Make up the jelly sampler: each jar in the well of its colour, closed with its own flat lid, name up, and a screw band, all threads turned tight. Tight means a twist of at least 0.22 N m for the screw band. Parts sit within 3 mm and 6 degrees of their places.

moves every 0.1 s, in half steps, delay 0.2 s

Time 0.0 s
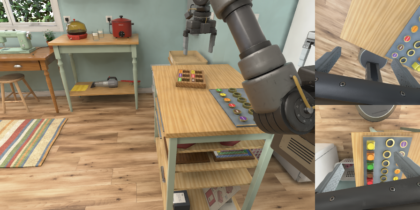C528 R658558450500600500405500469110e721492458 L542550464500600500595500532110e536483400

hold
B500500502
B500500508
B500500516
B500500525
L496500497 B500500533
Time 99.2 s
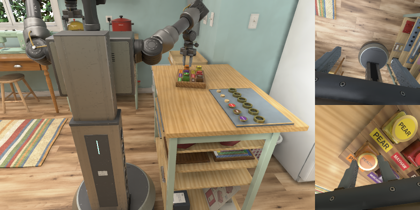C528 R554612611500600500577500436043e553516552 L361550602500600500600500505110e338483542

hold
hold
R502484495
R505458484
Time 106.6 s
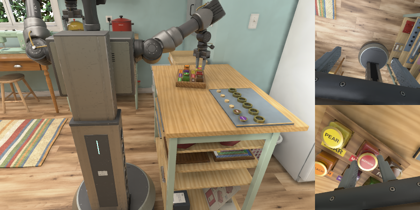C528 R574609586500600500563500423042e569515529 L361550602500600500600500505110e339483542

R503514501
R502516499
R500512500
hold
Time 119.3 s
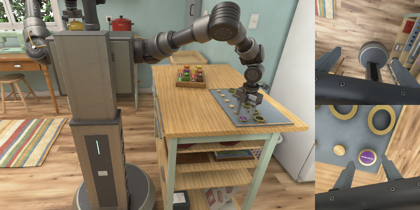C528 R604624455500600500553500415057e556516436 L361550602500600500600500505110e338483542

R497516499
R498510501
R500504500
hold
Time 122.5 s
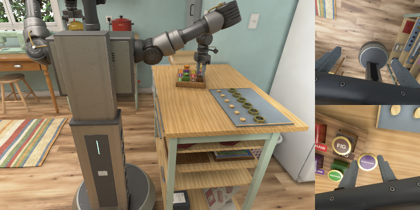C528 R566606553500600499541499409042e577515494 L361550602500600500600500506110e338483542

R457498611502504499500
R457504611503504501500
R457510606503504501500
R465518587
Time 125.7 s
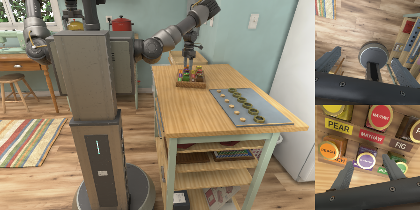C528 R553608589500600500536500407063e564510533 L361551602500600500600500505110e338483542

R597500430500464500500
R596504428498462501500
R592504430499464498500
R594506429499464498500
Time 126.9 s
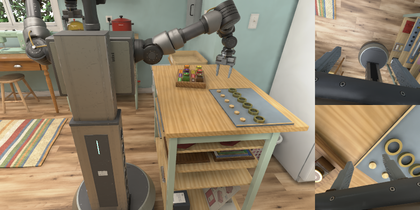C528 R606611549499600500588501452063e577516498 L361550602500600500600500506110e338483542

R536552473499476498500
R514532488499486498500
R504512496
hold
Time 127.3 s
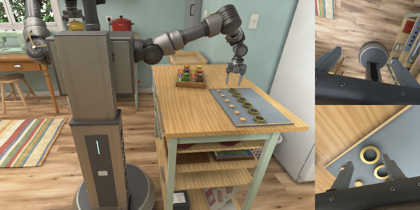C528 R618619540500600500596500471063e579521498 L361550602500600500600500505110e338483542

hold
hold
R501520502
R501538502
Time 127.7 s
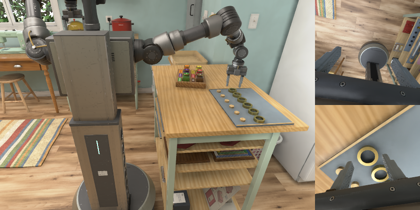C528 R619622539500600500597500475063e580522498 L361550602500600500600500505110e338483542

R501544502
R501532502
R500518500
R499506498500500500474
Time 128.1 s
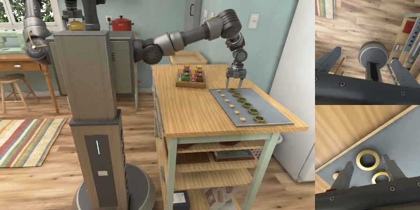C528 R619627539500600499597500474063e581526499 L361550602500600500600500505110e338483542

hold
R500500500
hold
R498496501
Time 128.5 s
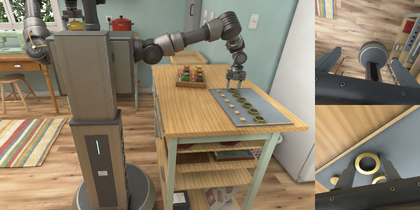C528 R619630539500600500597500474050e582527500 L361550602500600500600500505110e338483542

R498474501
R493446504500494500500
R470428517500460500500
R442428531500422500500
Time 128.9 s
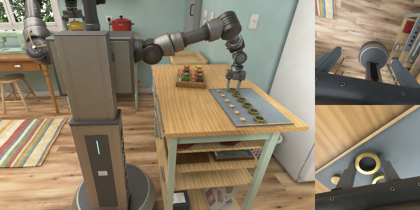C528 R619629539500600499597500474050e581526499 L361550602500600500600500505110e338483542

R422438541500398500500
R413448545501392502500
R409460550501392502500
R407466551501394502500
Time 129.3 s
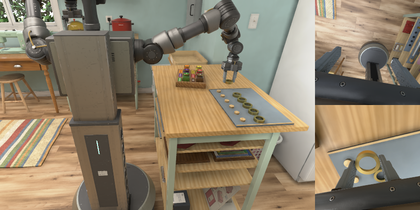C528 R610615544501600500598499517050e576513501 L361550602500600500600500506110e338483542

R407472551501394502500
R405474552499394503500
R403482552498392501500
R405490552500396500500
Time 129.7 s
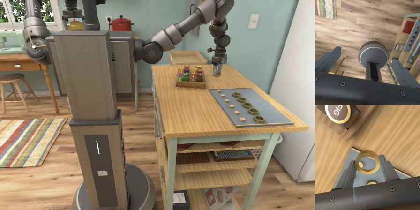C528 R592608554500600500562499579050e568502506 L361550602500600500600500505110e338483542

R425502542501410502500
R445512529501428502500
R472512516501458502500
hold
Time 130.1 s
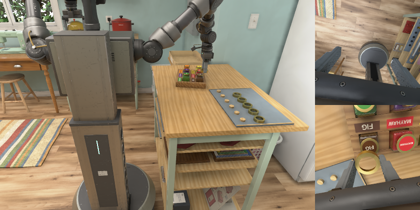C528 R574606564501600500497500600050e561495516 L361551602500600500600500505110e338483542

R500500500
hold
hold
hold
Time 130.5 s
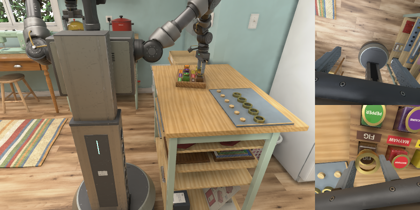C528 R571607566500600500478500598050e560495518 L361550602500600500600500505110e338483542

R500510500
R500520500
R499524498
R499520498
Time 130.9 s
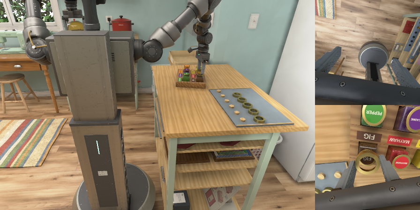C528 R571608566500600500479500598050e560496518 L361550602500600500600500505110e338483542

R500516500
R500514500500506500500
R500508500500544500500
R500506500500588500500
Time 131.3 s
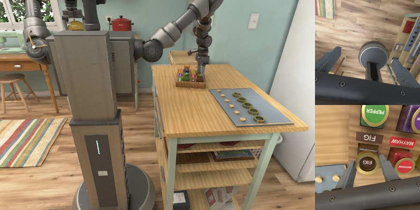C528 R571612566500600500479500598050e562498520 L361550602500600500600500505110e338483542

R502506499500616500500
R502506499500622500500
R502506499500622500500
R500506500500622500500
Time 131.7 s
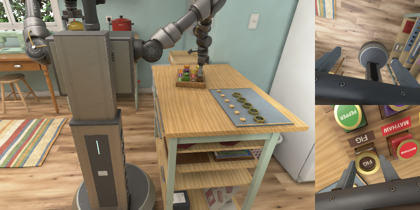C528 R571613566500600500526500597050e564501518 L361550602500600500600500506110e338483542

R500506500500622500500
R500506500500622500500
R499506498500620500500
R499506498500620500500
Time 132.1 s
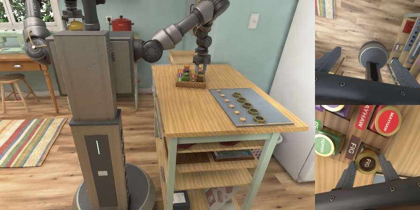C528 R571613566500600500593500538050e568505516 L361550602500600500600500505110e338483542

R499506498500622500500
R499506498501622502500
R499506498501622502500e513520494
R499506498500624500500
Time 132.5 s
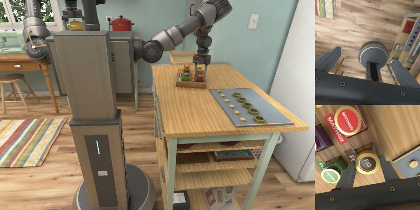C528 R571613566501600500591500459050e571509513 L361550602500600500600500505110e338483542

R499506498498622501500
R497506499501622502500
R497506499501622502500
R498504501501622502500
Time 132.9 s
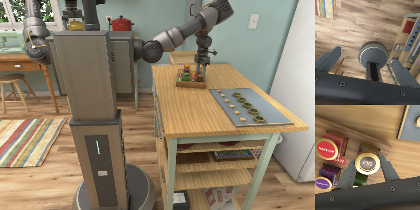C528 R571613566500600500532500405050e573512512 L361550602500600500600500505110e338483542

R498504501501622502500
R498504501500620500500
R498504501500622500500
R500504500501624502500
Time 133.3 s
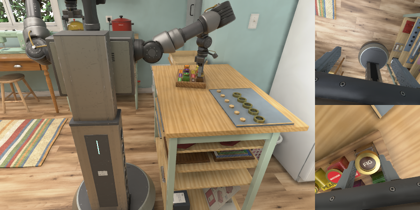C528 R571613566500600500453500412050e576517510 L361550602500600500600500505110e338483542

R500504500501622502500
R501504502500620500500
R501504502500622500500e504512500
R501504502500622500500e496494502
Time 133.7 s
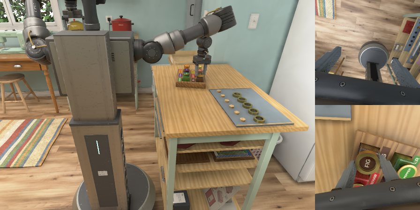C528 R571613566500600500403500475050e578521509 L361550602500600500600500505110e338483542

R501504502500622500500
R501504502500614500500
R501504502500576500500
hold
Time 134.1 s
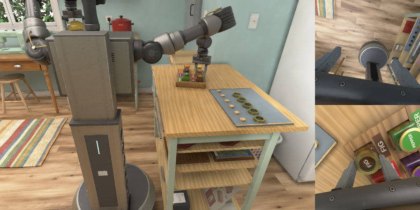C528 R571613566500600500415500553050e578522509 L361550602500600500600500505110e338483542

R501504502502508499500
hold
hold
hold
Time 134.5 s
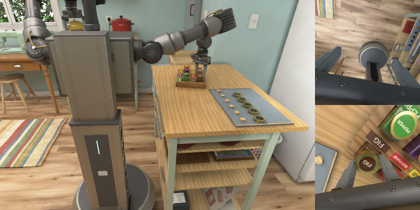C528 R571613566500600500430500571050e579523509 L361550602500600500600500505110e339483542

R501504502500500500510
R501504502500500500509
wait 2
R500498500500478500500
R499498498500438500500e494482501
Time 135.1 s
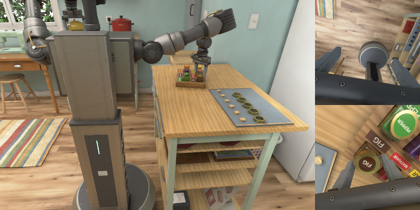C528 R571614566500600500430500571059e579524509 L361551602500600500600500505110e338483542

R499498498500406500500
R500500500500392500500
R500500500500392500500
R500498500500390500500
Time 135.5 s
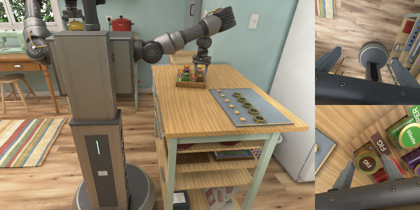C528 R571614566500600500410500543059e578521509 L361550602500600500600500506110e338483542

R500498500500388500500
R500498500500388500500
R500500500500390500500
R500498500500390500500
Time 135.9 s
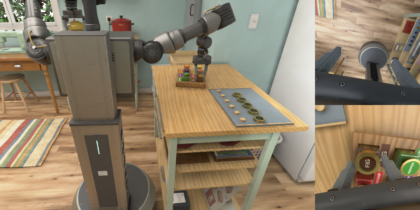C528 R571614566500600500404500471059e576518510 L361550602500600500600500505110e338483542

R500500500500388500500e487476509
R499498498500390500500
R499498498500392500500
R498498501500390500500
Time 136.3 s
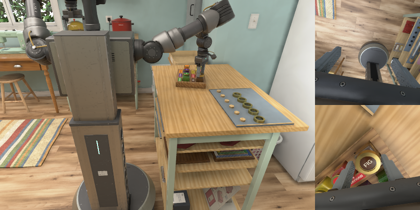C528 R571614566500600500451500413059e574514511 L361550602500600500600500506110e338483542

R500500500500412500479
R500500500500452500500
R500500500
R500500500500498500500
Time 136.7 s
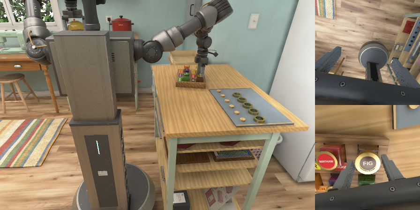C528 R571614566500600500518500402059e572510513 L361550602500600500600500505110e338483542

hold
hold
R500500500500522500500
R500500500500562500500
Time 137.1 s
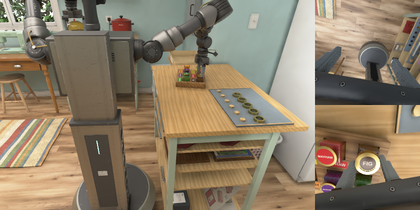C528 R571614566500600500525500403050e572510513 L361550602500600500600500505110e338483542

R500500500500596500500
R500500500500610500500
R500500500502612499500
R500500500500610500500e508514494
